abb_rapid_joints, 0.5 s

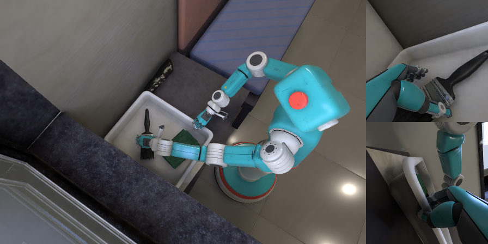R joints 81 17 -110 86 10 1 45, 356 111 41, 25 43 -87, -1 90 44, 0, tips 10 24 82, 14 34 82, 2 34 83, -7 34 80, -19 35 72. L joints 52 12 20 51 18 -48 10, 527 266 35, 32 -37 -87, -85 -53 -8, 63, tips 11 7 81, 14 -68 83, 3 -68 83, -8 -69 80, -18 -69 68. Torso joints 175. Camera 240 450 1031, 18 -31 -93, -85 -53 2
T_ROB_R: MoveAbsJ [81.3,17.0,-109.7,86.3,10.2,0.6,45.4], vmax, fine, tool0;
T_ROB_R: g_MoveTo 0.0;
T_ROB_R: Set_thumb [9.9,23.9,81.5];
T_ROB_R: Set_index [14.2,33.5,82.1];
T_ROB_R: Set_middle [2.4,33.8,82.6];
T_ROB_R: Set_ring [-7.2,34.1,79.6];
T_ROB_R: Set_little [-19.2,35.2,72.2];
T_ROB_L: MoveAbsJ [52.0,12.5,19.6,50.9,18.3,-47.7,9.6], vmax, fine, tool0;
T_ROB_L: g_MoveTo 63.4;
T_ROB_L: Set_thumb [10.9,7.0,81.5];
T_ROB_L: Set_index [13.9,-67.8,82.7];
T_ROB_L: Set_middle [2.7,-68.0,83.0];
T_ROB_L: Set_ring [-7.6,-69.3,79.8];
T_ROB_L: Set_little [-18.1,-68.5,67.6];
Set_torso [174.8];

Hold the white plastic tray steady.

T_ROB_R: MoveAbsJ [81.3,17.0,-109.6,86.4,10.3,0.4,45.5], vmax, fine, tool0;
T_ROB_R: Set_thumb [10.9,38.9,76.5];
T_ROB_R: Set_index [13.5,30.3,80.6];
T_ROB_R: Set_middle [2.6,31.5,81.5];
T_ROB_R: Set_ring [-7.2,30.1,76.6];
T_ROB_R: Set_little [-16.2,31.2,70.2];
T_ROB_L: MoveAbsJ [59.4,13.4,17.3,65.6,13.0,-68.4,18.0], vmax, fine, tool0;
T_ROB_L: Set_thumb [9.8,6.8,82.0];
T_ROB_L: Set_index [13.8,-67.3,82.9];
T_ROB_L: Set_middle [2.6,-68.9,82.9];
T_ROB_L: Set_ring [-8.2,-69.0,80.0];
T_ROB_L: Set_little [-18.4,-66.7,68.9];
